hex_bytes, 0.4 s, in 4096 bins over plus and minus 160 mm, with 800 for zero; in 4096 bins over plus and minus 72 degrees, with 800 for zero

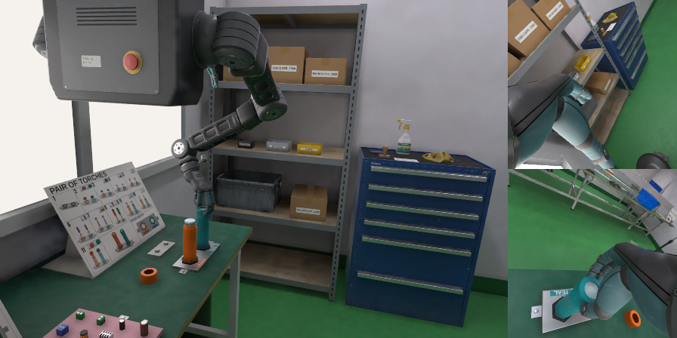R -159 409 1109, 0 100 1, 65 0 -76, 40, tips 15 19 124, 24 74 125, 6 73 125, -10 40 63. L -218 -25 1529, -1 100 0, -77 0 -64, 96, tips 15 12 123, 21 -106 124, 4 -106 125, -13 -107 122. Base. Camera 563, 1 22 97, 100 -4 0

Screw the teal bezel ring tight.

7EC8038028007F8C41BEB8018117F08027E77F07FE7E77F28008017C8800800800800800800000800800800800800800800800800800800800800800800
